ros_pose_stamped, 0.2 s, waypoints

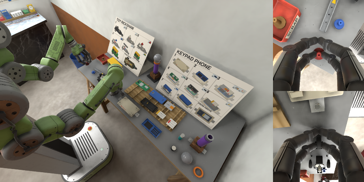R 445 -38 26, 0 31 -95, -100 -2 -1, 0, tips 18 -6 146, 18 7 146, -18 12 146, -18 -11 147. L 425 322 56, 24 -35 -91, -82 -57 0, 0, tips 18 4 146, 18 -8 146, -18 -10 147, -18 13 147. Base. Camera 259 -537 721, 35 47 -81, 79 -61 -1
right_pose: {position: {x: 0.4452, y: -0.0382, z: 0.0256}, orientation: {x: -0.705, y: 0.692, z: 0.109, w: 0.112}}
right_gripper: {position: 0.0000}
right_thumb: {thumb_x: 0.0184, thumb_y: -0.0061, thumb_z: 0.1462}
right_index: {index_x: 0.0184, index_y: 0.0068, index_z: 0.1459}
right_middle: {middle_x: -0.0184, middle_y: 0.0123, middle_z: 0.1464}
right_ring: {ring_x: -0.0184, ring_y: -0.0114, ring_z: 0.1467}
left_pose: {position: {x: 0.4245, y: 0.3222, z: 0.0565}, orientation: {x: 0.864, y: -0.455, z: 0.191, w: 0.100}}
left_gripper: {position: 0.0000}
left_thumb: {thumb_x: 0.0185, thumb_y: 0.0045, thumb_z: 0.1462}
left_index: {index_x: 0.0184, index_y: -0.0082, index_z: 0.1463}
left_middle: {middle_x: -0.0184, middle_y: -0.0100, middle_z: 0.1472}
left_ring: {ring_x: -0.0184, ring_y: 0.0130, ring_z: 0.1471}
base: {forward: 0.0000, left: 0.0000, turn_left: 0.000}

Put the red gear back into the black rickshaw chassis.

right_pose: {position: {x: 0.4449, y: -0.0378, z: 0.0244}, orientation: {x: -0.705, y: 0.692, z: 0.109, w: 0.111}}
right_thumb: {thumb_x: 0.0184, thumb_y: -0.0040, thumb_z: 0.1452}
right_index: {index_x: 0.0184, index_y: 0.0032, index_z: 0.1444}
right_middle: {middle_x: -0.0184, middle_y: 0.0060, middle_z: 0.1442}
right_ring: {ring_x: -0.0184, ring_y: -0.0048, ring_z: 0.1445}
left_pose: {position: {x: 0.4249, y: 0.3223, z: 0.0568}, orientation: {x: 0.863, y: -0.455, z: 0.195, w: 0.100}}
left_thumb: {thumb_x: 0.0185, thumb_y: 0.0012, thumb_z: 0.1447}
left_index: {index_x: 0.0184, index_y: -0.0040, index_z: 0.1445}
left_middle: {middle_x: -0.0184, middle_y: -0.0023, middle_z: 0.1443}
left_ring: {ring_x: -0.0184, ring_y: 0.0047, ring_z: 0.1443}
base: {forward: 0.0001, left: 0.0000, turn_left: 0.000}
